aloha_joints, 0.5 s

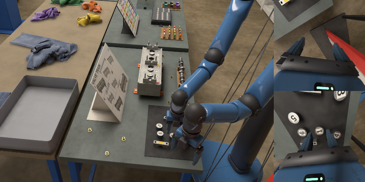R joints -36 32 51 0 -83 -35, 509 101 61, 0 0 -100, -95 33 0, 46. L joints 15 27 85 0 -112 18, 574 349 208, 2 0 -100, -55 83 -1, 94. Torso joints 806. Base. Camera 947 931 1057, -21 -75 -63, -97 24 4
[0.265, 0.480, 1.491, 0.004, -1.953, 0.320, 1.00, -0.637, 0.556, 0.897, -0.001, -1.455, -0.603, 0.49, 0.806, 0.000, 0.000, 0.000]

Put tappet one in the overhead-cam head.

[0.265, 0.479, 1.492, 0.004, -1.954, 0.320, 1.00, -0.633, 0.589, 0.749, 0.000, -1.339, -0.606, 0.49, 0.806, 0.000, 0.000, 0.000]
